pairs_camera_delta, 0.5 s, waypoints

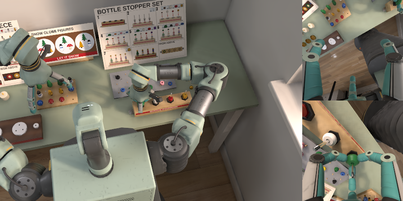R -47 13 1404, -3 48 88, -86 43 -26, 27, tips 0 -23 132, 19 10 132, -19 9 132. L -361 -38 1074, -3 47 88, 98 -18 13, 142, tips 0 82 147, 71 -41 147, -71 -41 147. Base. Camera 1315, 3 -47 -88

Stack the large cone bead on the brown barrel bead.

R: position x=+0 y=+1 z=+1 rotation rx=+0.1 ry=+0.0 rz=+0.0 grip=+9 thumb thumb_x=+0 thumb_y=-4 thumb_z=+0 index index_x=+4 index_y=+2 index_z=+0 middle middle_x=-4 middle_y=+3 middle_z=+0 | L: position x=+1 y=+0 z=+0 | base forward=+0 left=+0 turn_left=+0.0
